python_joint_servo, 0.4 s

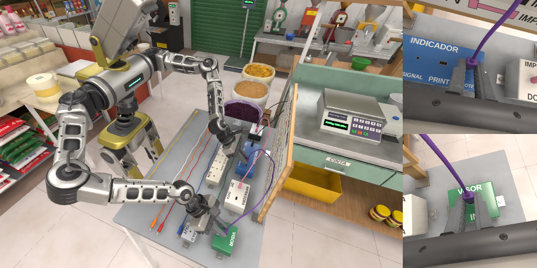R joints 86 51 -110 86 47 -37 63, 623 -300 84, 69 0 -72, 1 -100 0, 15. L joints 93 7 -121 75 50 -53 94, 620 24 88, 69 1 -72, 1 -100 0, 15. Torso joints 465. Base. Camera 638 -545 747, -28 67 -69, 92 39 1
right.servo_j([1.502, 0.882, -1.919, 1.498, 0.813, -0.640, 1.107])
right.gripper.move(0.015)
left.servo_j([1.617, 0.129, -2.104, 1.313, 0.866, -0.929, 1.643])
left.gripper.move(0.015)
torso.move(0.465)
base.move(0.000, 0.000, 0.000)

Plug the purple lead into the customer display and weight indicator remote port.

right.servo_j([1.493, 0.878, -1.917, 1.490, 0.806, -0.636, 1.110])
right.gripper.move(0.000)
left.servo_j([1.609, 0.126, -2.106, 1.306, 0.862, -0.928, 1.643])
left.gripper.move(0.000)
